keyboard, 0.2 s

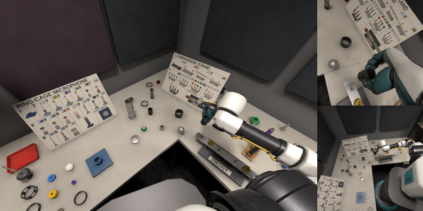R 237 541 395, -8 99 -9, 14 10 98, 23, tips 15 28 124, 24 66 125, 7 66 125, -10 43 56, -22 41 51. Base. Head -18 48. Camera 736, 0 75 67, 100 0 0

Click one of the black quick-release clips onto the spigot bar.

> d2 f29 s25 e1 j1 x15
